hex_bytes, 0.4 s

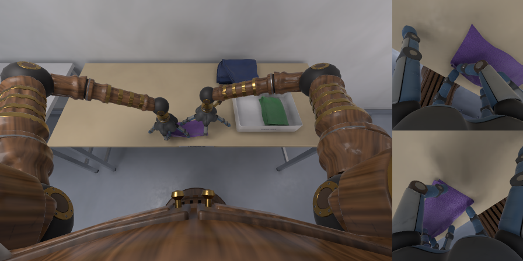R 57 866 487, 0 100 -2, -3 -2 -100, 71, tips 0 -45 179, 146 0 158, 0 46 179, -146 0 157. L -163 869 433, 0 100 0, 12 0 99, 0, tips 0 10 175, 123 0 175, 0 -8 173, -115 0 177. Base. Camera 1702, 0 89 46, 100 0 0

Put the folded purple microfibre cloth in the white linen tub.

7FB8777E480C7FE85DB6780083C7F37E880081D8007B97ED8188008177FA8017F98067FD859FFF800800800800800800800800800800800800800800800
